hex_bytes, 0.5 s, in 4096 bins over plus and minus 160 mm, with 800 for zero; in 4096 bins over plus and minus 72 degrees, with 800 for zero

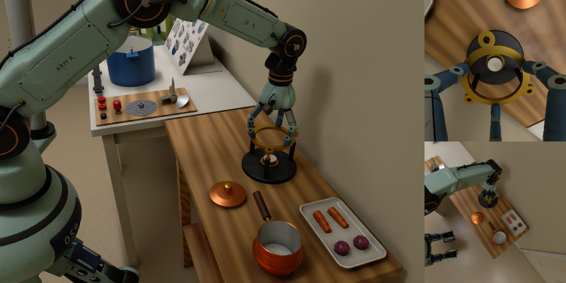R 172 506 780, 0 100 0, -57 0 82, 95, tips 0 -54 147, 49 27 147, -48 29 147. Camera 626, 1 57 82, 100 -1 0

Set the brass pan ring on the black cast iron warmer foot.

7FD7FB8C97FF80081E6F3800800800800800800800800800
